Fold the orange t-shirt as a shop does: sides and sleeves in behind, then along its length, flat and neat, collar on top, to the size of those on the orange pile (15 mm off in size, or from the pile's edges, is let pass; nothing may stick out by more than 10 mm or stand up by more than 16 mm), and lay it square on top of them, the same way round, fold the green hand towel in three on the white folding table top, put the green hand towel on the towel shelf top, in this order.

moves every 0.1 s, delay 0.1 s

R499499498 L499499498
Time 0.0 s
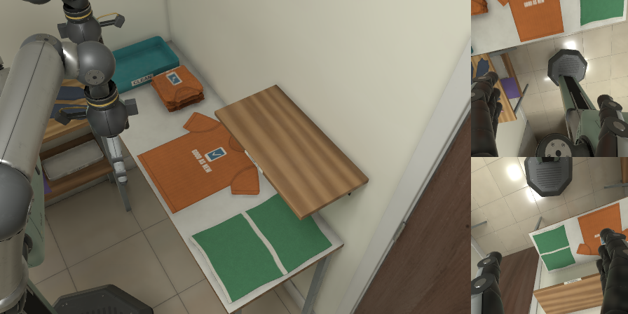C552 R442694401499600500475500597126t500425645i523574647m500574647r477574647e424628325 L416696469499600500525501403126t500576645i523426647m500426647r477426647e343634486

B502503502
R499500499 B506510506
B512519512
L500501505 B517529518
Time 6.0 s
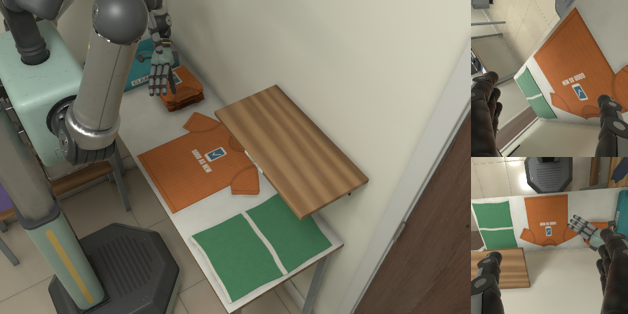C552 R446694502499600499448500585126t500425645i523574647m500574647r477574647e451628424 L445784541504574433525564572126t500576645i523426647m500426647r477426647e369718607

L526512493513487515500e548483488
L524510496514487513500e544481485
L522509500515486511500e539480484
L521507503516486508500e535478483
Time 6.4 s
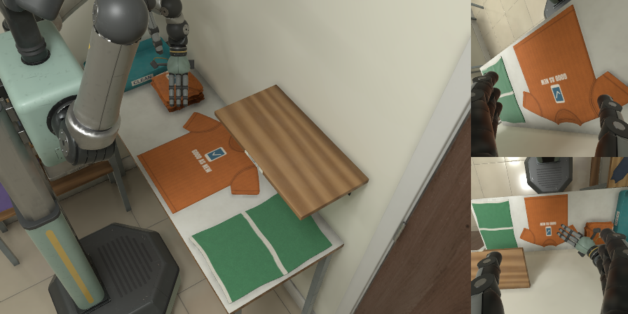C552 R446694502499600499448500585126t500425645i523574647m500574647r477574647e451628424 L458791539497587451493549587126t500576645i523426647m500426647r477426647e390711602

L520505505516487507500e534479481
L519502506515488505500e531479480
L518502508514488503500e526481481
L517499510514488502500e523480481
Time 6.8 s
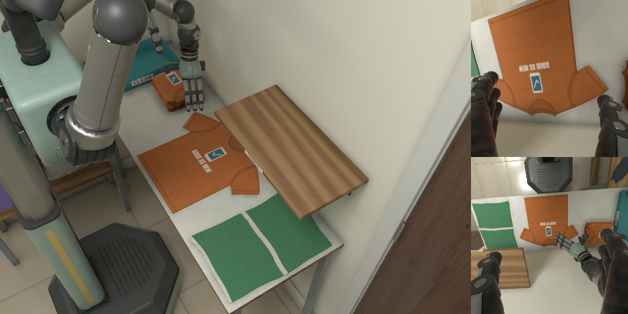C552 R446694502499600499448500585126t500425645i523574647m500574647r477574647e451628424 L467794542496596472471526592126t500576645i523426647m500426647r477426647e404702594

L515498510512490501500e520484482
L513497509511491500500e517487484
L512497509510492500500e515488485
L511496508509493499500e513489486
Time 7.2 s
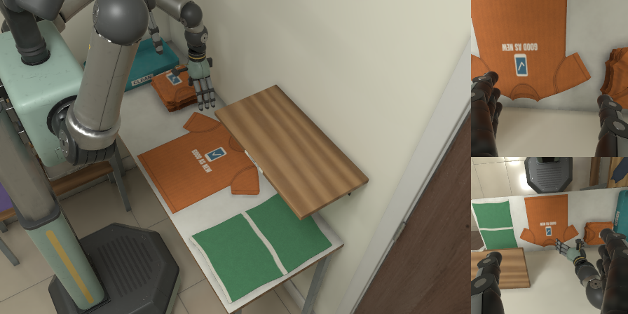C552 R446694502499600499448500585126t500425645i523574647m500574647r477574647e451628424 L473793547498599489457509590126t500576645i523426647m500426647r477426647e412694587

L509496506508494499500e510491488
L506496505506495499500e507493491
L504497503504497499500e505496494
L502498502e504496495
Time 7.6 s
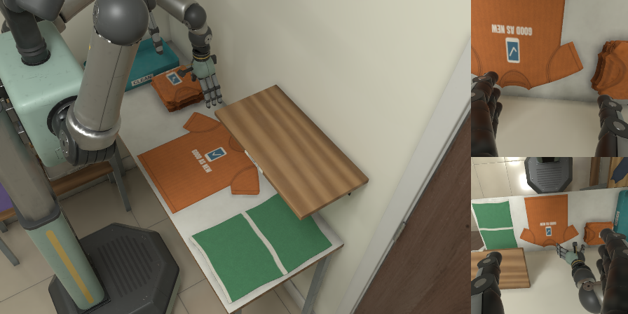C552 R446694502499600500448500585126t500425645i523574647m500574647r477574647e451629424 L478792551500600499449501586126t500576645i523426647m500426647r477426647e416690582

L500499500501499500500e502499498
hold
L499499499500500500500
hold
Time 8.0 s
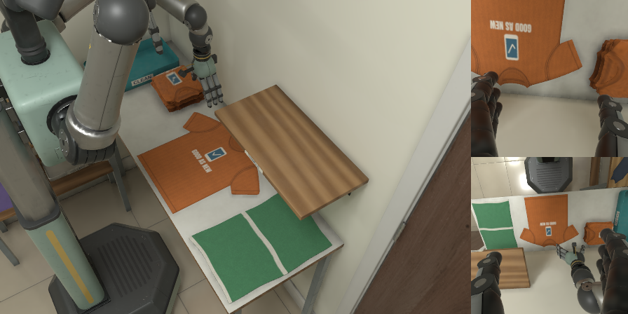C552 R446694502499600499448500585126t500425645i523574647m500574647r477574647e451628424 L478792551500600500448500586126t500576645i523426647m500426647r477426647e417689581

R499501499t500501500i500499500m500499500r500499500 Lt500498500i500502500m500502500r500502500
R497510500t500505500i500495500m500495500r500495500e505503500 L500501499t500495500i500505500m500505500r500505500
R496522500t500508500i500492500m500492500r500492500e513507501 L502504499t500492500i500508500m500508500r500508500
R496530500t500510500i500491500m500491500r500491500 L504506499t500490500i500509500m500509500r500509500
R496533501t500510500i500490500m500490500r500490500 L505507499t500490500i500510500m500510500r500510500
